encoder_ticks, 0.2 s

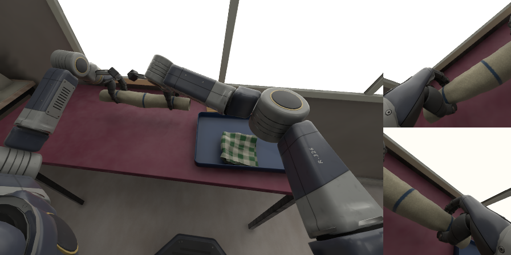R joints -17 92 -86 47 50 -78 70, 616 150 872, 7 -1 -100, 100 -5 7, 43, tips 16 12 124, 24 69 126, 7 70 126, -11 42 56, -22 42 51. L joints 55 73 -58 72 59 -72 4, 628 381 873, 7 -1 -100, -100 5 -7, 43, tips 15 -12 125, 24 -70 126, 7 -71 125, -10 -43 56, -22 -42 51. Torso joints 425. Base. Camera 113 13 1284, 66 8 -75, 12 -99 0
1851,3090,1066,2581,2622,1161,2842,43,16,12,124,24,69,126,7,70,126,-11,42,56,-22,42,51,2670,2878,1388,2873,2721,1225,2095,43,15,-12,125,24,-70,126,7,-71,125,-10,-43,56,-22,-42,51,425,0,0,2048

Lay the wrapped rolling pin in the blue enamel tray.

1926,3086,1075,2675,2617,1145,2851,28,16,32,122,23,59,123,6,60,123,-11,43,56,-22,42,51,2655,2868,1378,2926,2687,1207,2163,28,16,-33,122,23,-60,124,6,-61,122,-10,-43,56,-21,-41,52,425,0,0,2048
